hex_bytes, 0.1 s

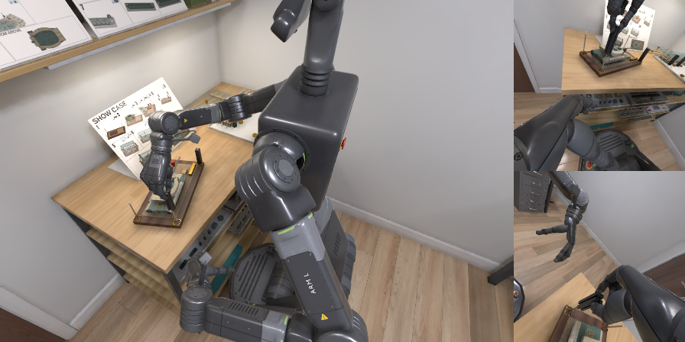R -285 621 532, -3 100 -4, -20 -4 -98, 3, tips 15 35 124, 17 61 125, 7 44 66, -10 40 59, -20 38 54. L -124 750 362, 48 66 59, 86 -21 -46, 96, tips 15 12 123, 21 -106 124, 4 -106 125, -13 -107 122, -28 -104 102. Base. Camera 804, 0 70 71, 100 -1 0

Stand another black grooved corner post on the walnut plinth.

8047F48A0800800800FFF800800800800800800800800800800800800800800800800800800800800800000800800800800800800800800800800800800800800800800800800
